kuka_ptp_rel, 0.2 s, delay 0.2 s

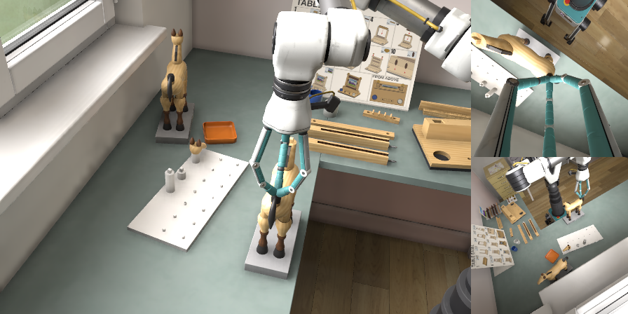R joints 116 24 -90 125 108 -86 7, 437 36 950, 1 0 -100, -7 100 0, 0, tips 0 -4 199, 4 3 199, -5 3 199. Torso joints 248. Base. Camera 366 727 1535, 17 -78 -60, -97 -25 5

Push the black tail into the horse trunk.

PTP_REL {A1 0.93, A2 0.03, A3 1.15, A4 -0.36, A5 1.49, A6 -0.85, A7 -0.11}
GRIP(7.8)
SET_base({forward -0.3, left -0.1, turn_left 0.02})
